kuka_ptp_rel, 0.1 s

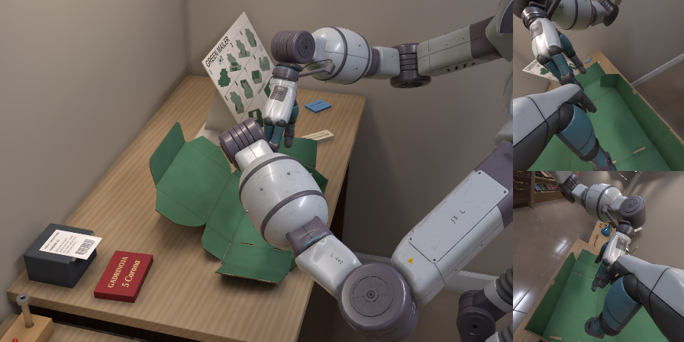R joints 67 37 -45 111 77 -78 -25, 628 -46 170, -1 2 -100, 18 98 1, 49, tips 22 11 153, 22 105 155, 8 55 93. L joints 65 40 -47 105 80 -75 -39, 636 87 105, 0 0 -100, -6 100 0, 79, tips 21 11 153, 22 -121 155, 8 -54 93. Torso joints 480. Base. Camera 327 1342 1028, 21 -81 -54, -97 -26 1

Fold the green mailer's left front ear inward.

R: PTP_REL {A1 0.27, A2 -0.20, A3 -0.28, A4 -0.21, A5 -0.10, A6 -0.34, A7 -0.10}
R: GRIP(49.2)
L: PTP_REL {A1 0.01, A2 -0.04, A3 -0.01, A4 -0.11, A5 0.02, A6 -0.01, A7 -0.06}
L: GRIP(78.4)
